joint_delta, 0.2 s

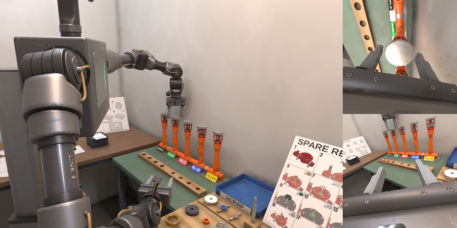R joints 9 36 -67 103 -2 18 -159, 333 -3 186, 31 95 0, 95 -31 0, 66. L joints 95 66 -116 68 -71 10 -162, 476 636 265, 0 0 -100, 97 25 0, 72. Torso joints 902. Base. Camera 268 -837 668, 12 96 -25, 99 -12 1

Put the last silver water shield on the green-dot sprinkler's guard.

L507501501502493499499500 B500500500
